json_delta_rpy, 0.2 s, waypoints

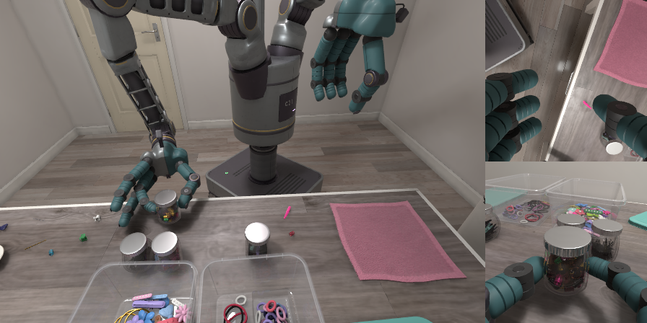R 295 -770 65, 85 -50 -17, -50 -86 6, 48, tips 0 -39 231, 37 124 232, 0 37 234, -37 125 232. L 552 -340 306, -2 -1 -100, 88 -48 -1, 71, tips 0 51 232, 37 -48 235, 0 -48 234, -37 -48 235. Camera 788 -952 539, -58 57 -58, 72 69 -5

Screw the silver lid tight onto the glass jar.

{"right": {"position": {"x": 0.1, "y": -0.3, "z": -11.9}, "rotation": {"roll": 0.0, "pitch": 0.3, "yaw": 0.8}, "grip": 0.17, "thumb": {"thumb_x": 0.0, "thumb_y": 24.9, "thumb_z": -8.4}, "index": {"index_x": 0.0, "index_y": 0.1, "index_z": -0.1}, "middle": {"middle_x": 0.0, "middle_y": -38.0, "middle_z": -14.5}, "ring": {"ring_x": 0.0, "ring_y": 0.4, "ring_z": -0.2}}, "left": {"position": {"x": 0.0, "y": 0.1, "z": 0.0}, "rotation": {"roll": 0.1, "pitch": 0.1, "yaw": 0.9}, "thumb": {"thumb_x": 0.0, "thumb_y": 0.3, "thumb_z": -0.1}, "index": {"index_x": 0.0, "index_y": -0.8, "index_z": -0.3}, "middle": {"middle_x": 0.0, "middle_y": -0.3, "middle_z": 0.0}, "ring": {"ring_x": 0.0, "ring_y": -0.5, "ring_z": 0.1}}}
